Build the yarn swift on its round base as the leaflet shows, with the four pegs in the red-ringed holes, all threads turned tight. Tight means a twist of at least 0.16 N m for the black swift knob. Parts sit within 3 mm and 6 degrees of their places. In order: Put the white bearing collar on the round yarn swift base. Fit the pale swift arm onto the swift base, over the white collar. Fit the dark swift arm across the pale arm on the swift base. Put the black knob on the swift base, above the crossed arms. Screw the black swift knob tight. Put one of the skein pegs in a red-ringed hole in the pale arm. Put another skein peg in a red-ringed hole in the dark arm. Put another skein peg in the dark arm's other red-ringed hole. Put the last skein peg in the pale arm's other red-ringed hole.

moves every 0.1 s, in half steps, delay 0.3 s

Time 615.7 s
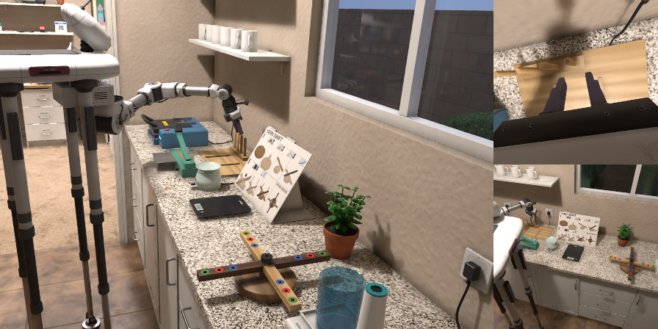C519 R500647802537591519543501410033e389598802

R505502503
R500500500
hold
hold
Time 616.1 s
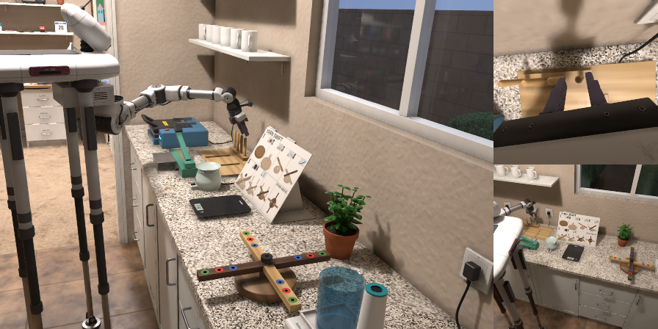C519 R504649806539590522548500412033e392600801

hold
R501500498
hold
R501500498
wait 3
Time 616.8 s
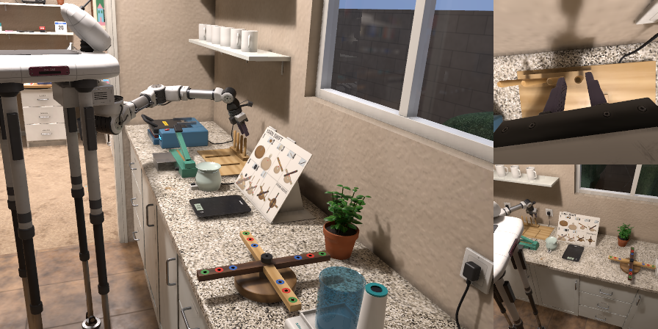C519 R504649806539590522548501412033e392600801

R502514501
R502530501
R504546501
R506554502
R504552501
R502548501
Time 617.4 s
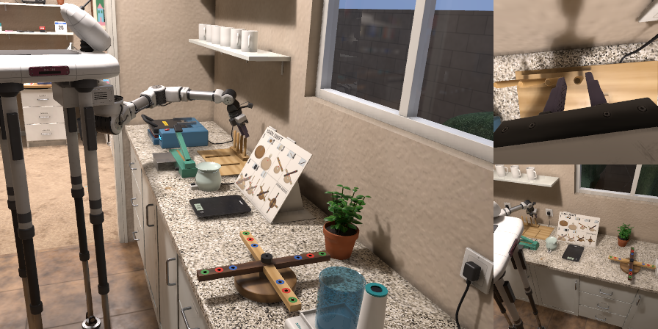C519 R504654806538590522548501412033e392603801

R500538500
R499532502
R499518502
hold
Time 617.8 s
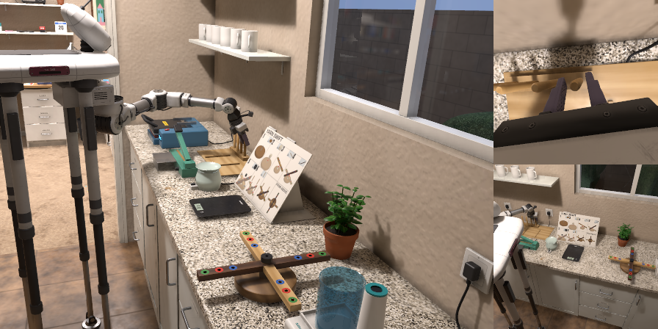C519 R505665806538590522548500412033e393608802

hold
R500500500500500500467
hold
hold
hold
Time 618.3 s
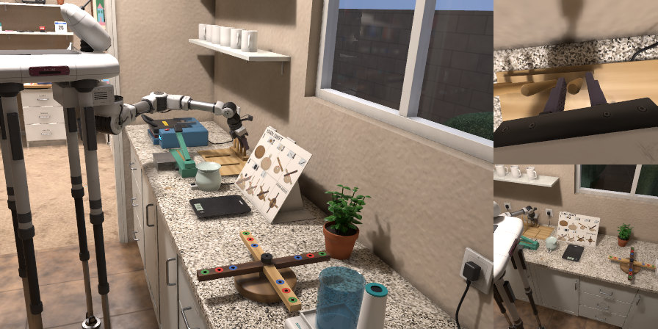C519 R505668806539590522548500412033e393609802

hold
hold
hold
hold
hold
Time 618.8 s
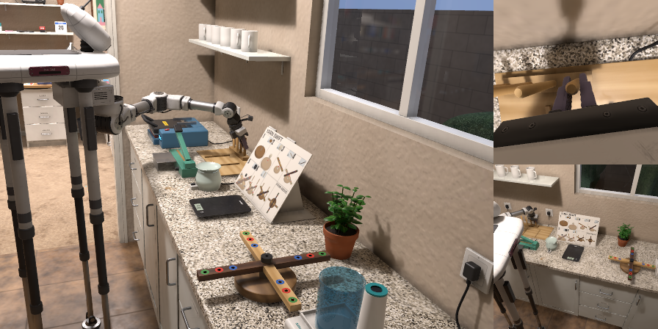C519 R505668806539590522548500412014e393609802

hold
hold
hold
hold
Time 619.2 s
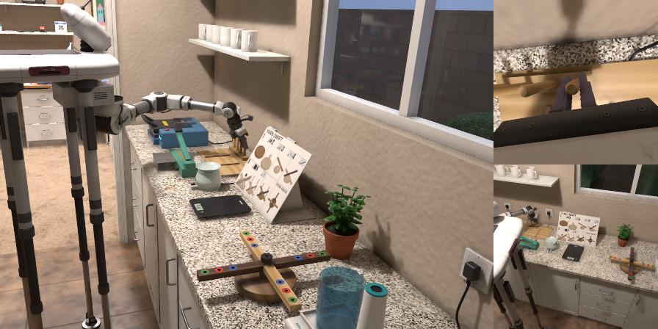C519 R505668806539590522548500412014e393609802

hold
hold
hold
hold
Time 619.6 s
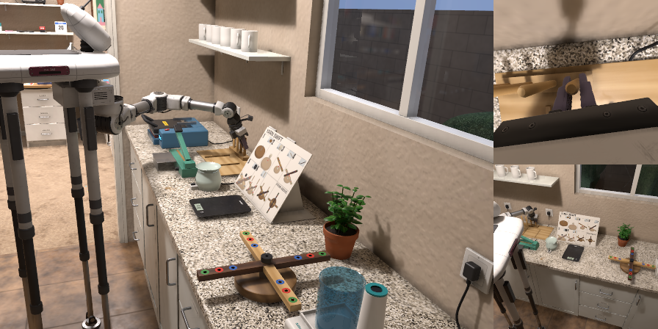C519 R505668806539590522548500412014e393609802

R500484500
R500468500
R500450500
R498436496
R494424481498502499500
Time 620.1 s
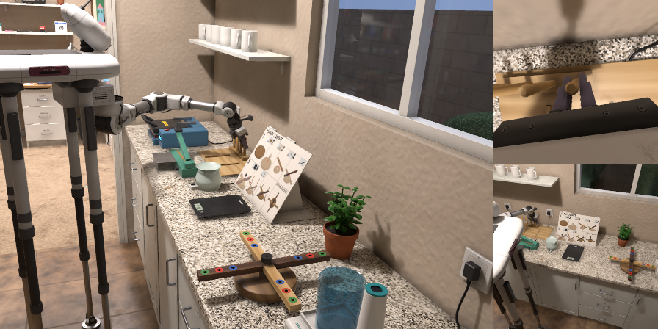C519 R505666806539590522548500412014e393607802

R487422462500504500500
R477436438500508500500
R471454416500512500500
R466466408499512502500
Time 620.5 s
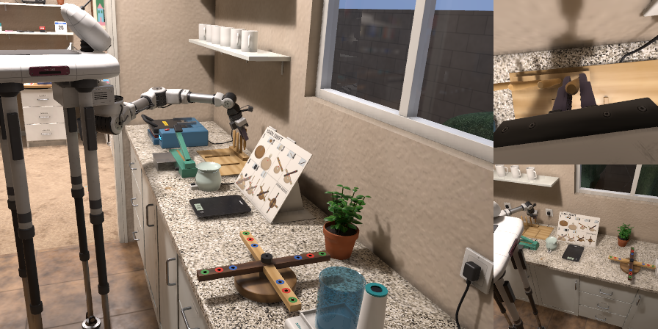C519 R504651803539590521547500412014e391599801

R466474406499512502500
R466478406499514502500
R466478406499514502500
R467478411499512502500
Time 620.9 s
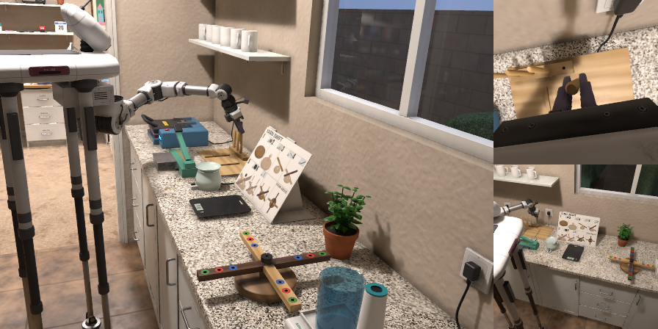C519 R498641786541589518540500408014e388593801

R469480418500510500500
R477486438500508500500e503492495
R485490458500506500500
R494496481
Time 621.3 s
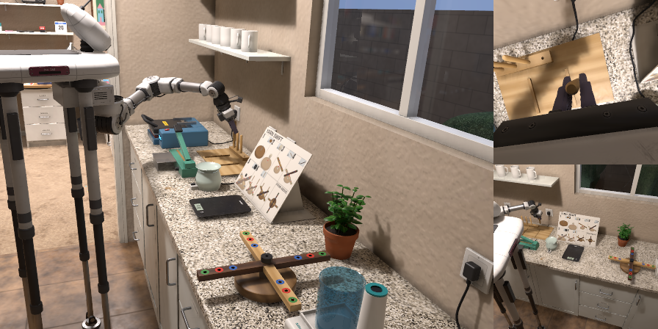C519 R490636766542590514531500405014e387588800

R499498494
hold
R500500500
hold
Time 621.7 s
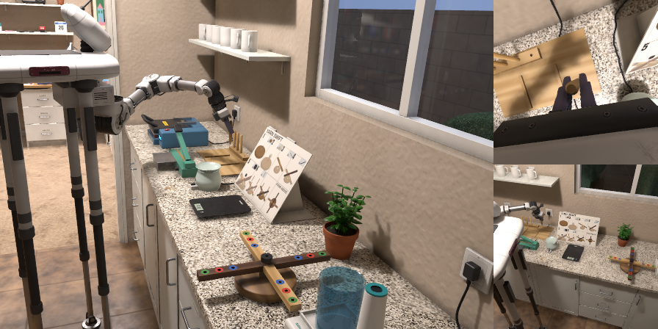C519 R488634758543590513528500404014e387588799

B500497497
B500493492
B500489485
B500485479
B499480474
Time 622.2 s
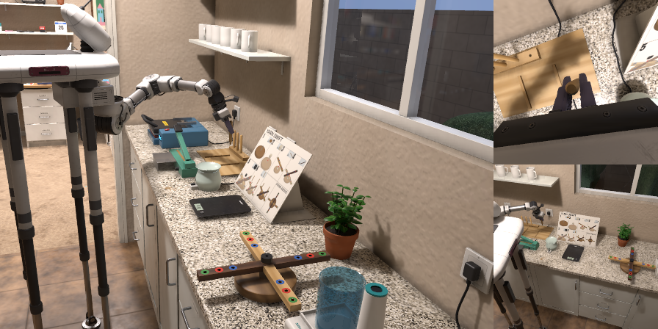C519 R489634755543590512527500404014e389588797

B499476469
B499473464
B499469460
B499466456
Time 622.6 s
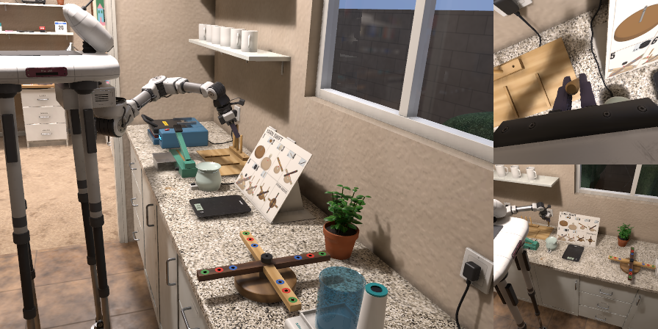C519 R498634734544590509519500402014e402588784

B498464452
B498461448
B498459446
B498458445
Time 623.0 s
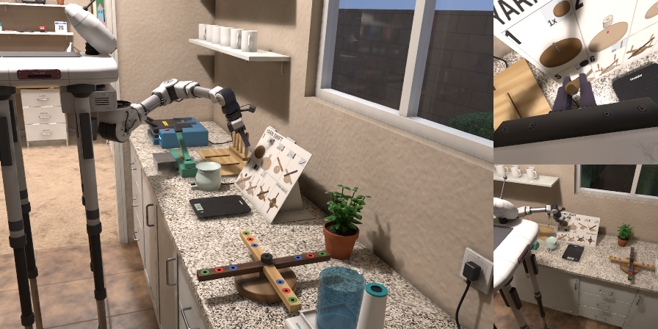C519 R510634695544590503506500400014e421588757

B498457443
B498457442
B497457443
B497457444
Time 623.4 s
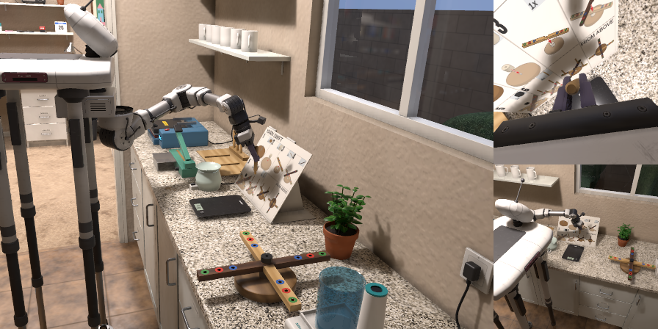C519 R517634645544590496490500401014e440588721

B498458445
B498460446
B498462449
B498464452
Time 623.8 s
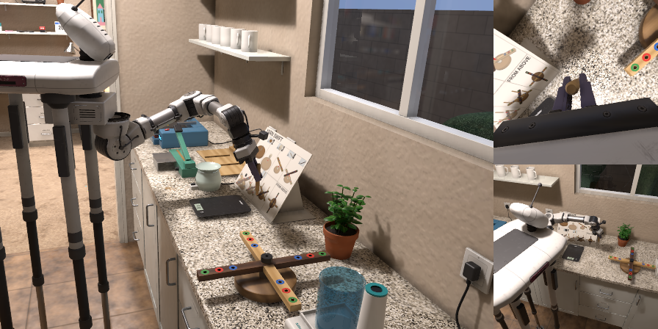C519 R516634592543590488473501404014e453588681

B499466456
B499469460
B499473465
B499477470
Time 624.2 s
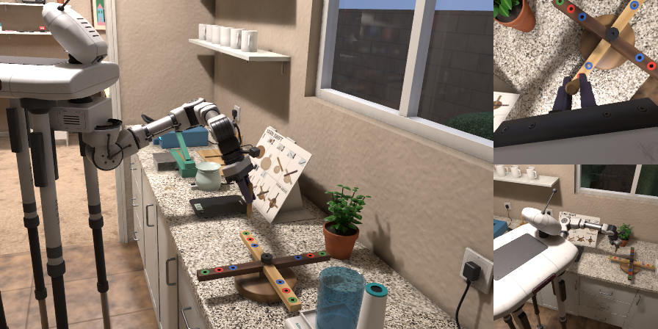C519 R508634548541590482459501409014e458588645

B500481475
B500486480
B500490486
B500494492
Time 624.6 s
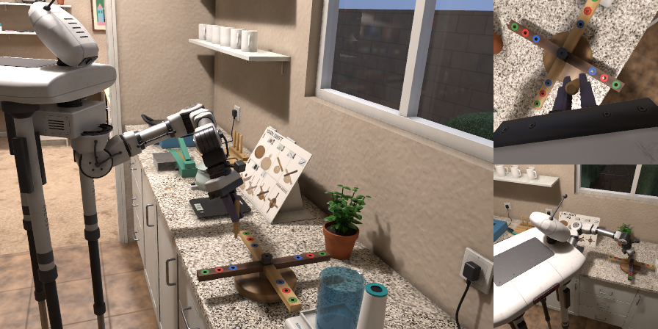C519 R499634520539590478450501413014e459588621

hold
hold
hold
hold
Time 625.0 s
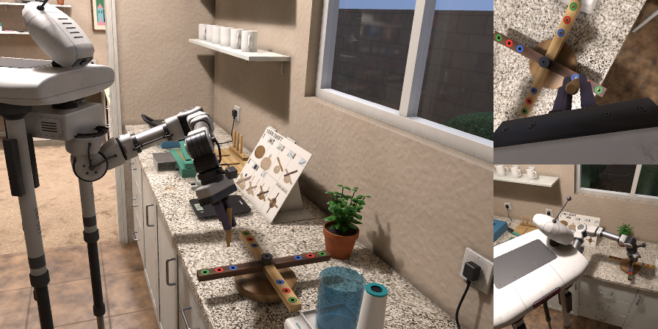C519 R496634512538590477448501415014e459588615

hold
R511504493
R526508486
R543516474
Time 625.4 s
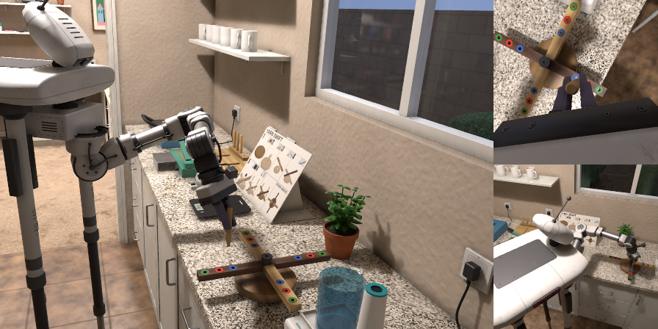C519 R496634513538590477448500415014e459588615

R558522464
R568524456
R574526455
R576526454
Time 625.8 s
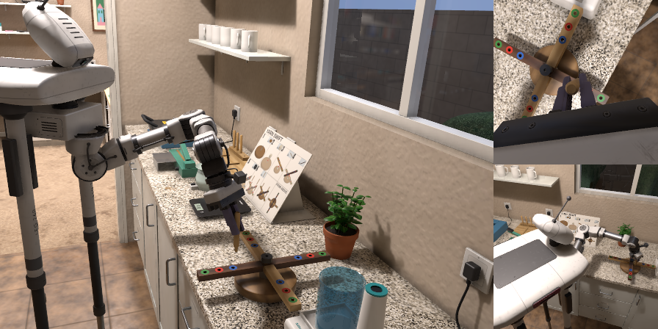C519 R505638508538590477448500415014e462590608

R574526455
R565526461
R553526470
R536524479
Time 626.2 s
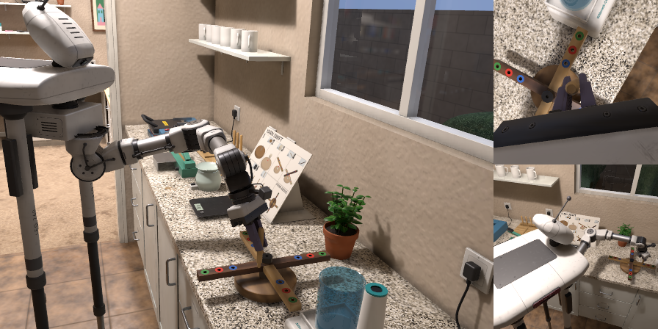C519 R521644498537590478448500415014e466596595

R522520487
R511512493
hold
hold
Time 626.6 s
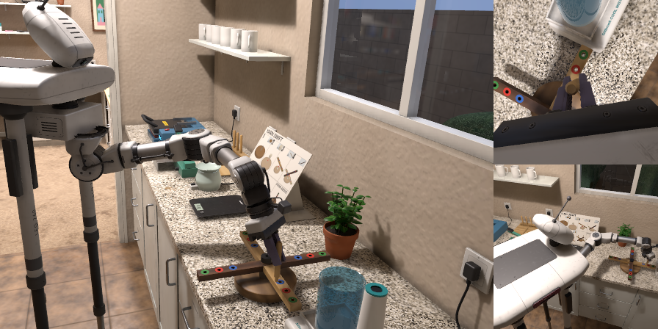C519 R529649493538590477448501415014e467600587

hold
hold
hold
R500498502
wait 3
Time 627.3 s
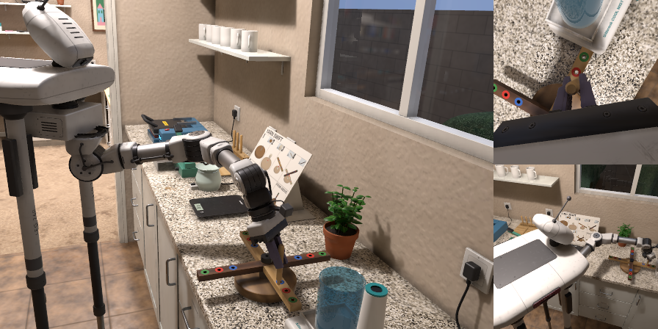C519 R529649493538590477448501415014e467601586

R509500494
R520502489
R520504489
R517504492
R511502493
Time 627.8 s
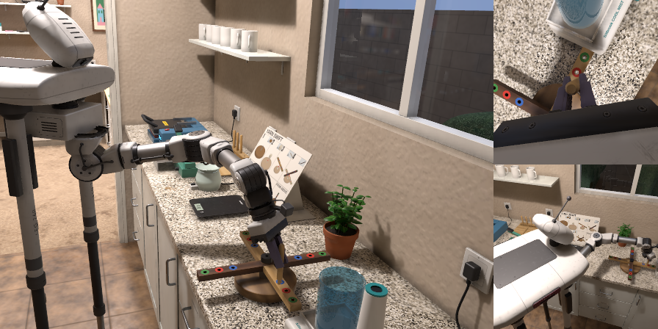C519 R531649492538590477448501415014e467601584

R507504496
R503508497
R502510500
R500512500
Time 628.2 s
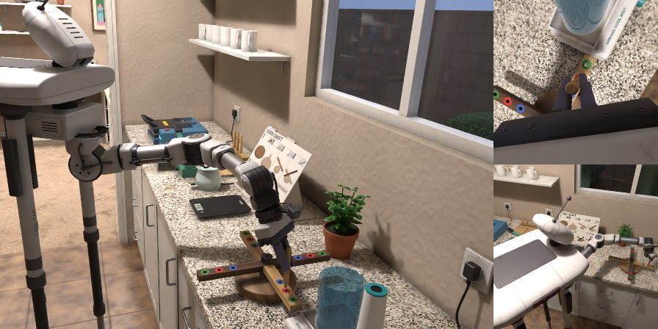C519 R534650490538590477448501415014e467602581

R500516502
R500518500
R500518500
R500512500
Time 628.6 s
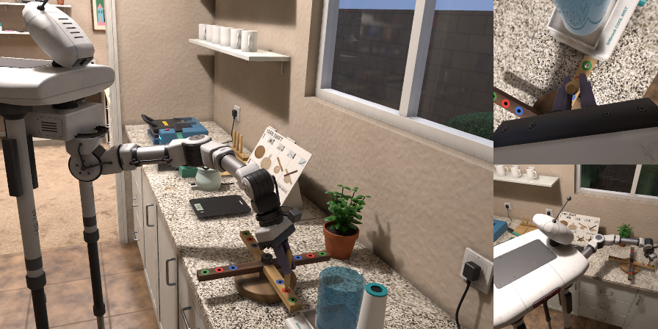C519 R534653490538590477448501415014e467603582

hold
hold
R500510500502500502500
R500516498505500503500
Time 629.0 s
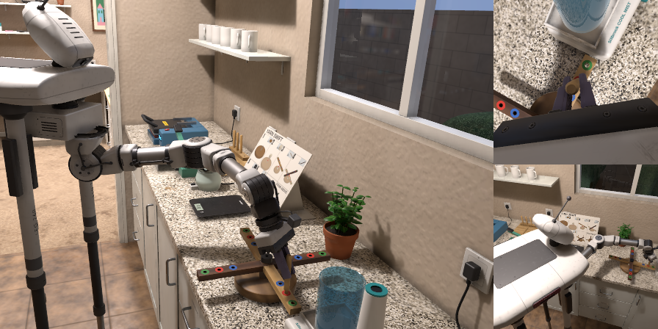C519 R534655490538590477448501415014e467604582

R502518498507500503500
R502518498507500503500
R500512498505500503500
hold
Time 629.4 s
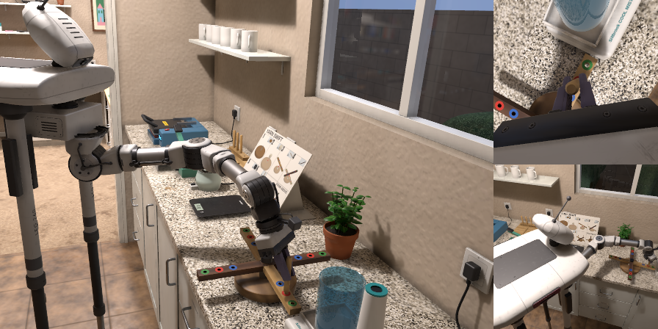C519 R535657490537591480448502415014e467605580

hold
R500500500498500498500
R500494502496500499500
R500490502493500497500
